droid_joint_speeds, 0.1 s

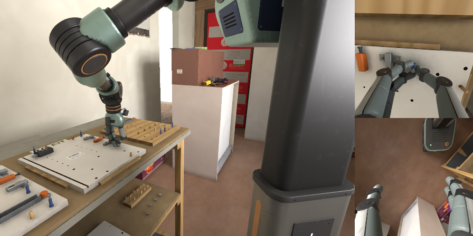R joints -16 87 130 78 -80 -50, 351 -380 280, 0 0 -100, 0 100 0, 126, tips 0 -75 146, 12 74 147, -12 74 147. L joints -26 54 97 49 -61 59, 334 497 51, 13 2 -99, -60 -79 -10, 0, tips 0 8 145, 12 -8 147, -12 -3 145. Torso joints 900. Base. Camera -464 361 393, 95 -15 -29, -16 -99 0

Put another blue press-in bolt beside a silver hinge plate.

[0.00, 0.00, 0.00, 0.00, 0.00, 0.00, 0.00, 0.000, 0.000, 0.000, 0.000, 0.000, 0.000, 0.000, 0.000, 0.000, 0.00, 0.00, 0.00, 0.00, 0.00, 0.00, 1.00, 0.000, 0.024, 0.003, 0.000, -0.020, -0.011, 0.000, -0.020, -0.010, 0.000, 0.000, 0.000, 0.00]
